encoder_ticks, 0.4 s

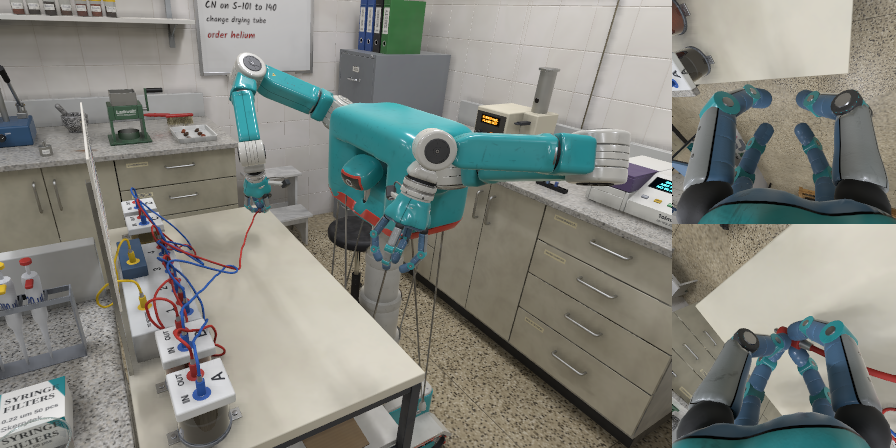R joints 112 43 -118 114 113 -71 62, 347 -205 93, -20 -32 -93, 95 19 -27, 3, tips 0 -1 118, 14 0 121, 0 15 121, -7 0 121. L joints 89 120 -77 133 -77 75 -113, 325 441 244, 30 1 -95, -80 -54 -26, 34, tips 0 24 123, 24 0 123, 0 -24 123, -24 0 123. Torso joints 504. Base. Camera 760 979 649, -45 -78 -44, -87 49 4
3324,2536,711,3341,3339,1245,2749,3,0,-1,118,14,0,121,0,15,121,-7,0,121,3063,3413,1176,3565,1173,2898,760,34,0,24,123,24,0,123,0,-24,123,-24,0,123,504,0,0,2048

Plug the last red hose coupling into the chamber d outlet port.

3328,2550,708,3353,3336,1244,2748,0,0,17,104,-17,0,96,0,-16,96,25,0,90,3063,3413,1176,3566,1174,2898,761,34,0,24,123,24,0,123,0,-24,123,-24,0,124,504,0,0,2048
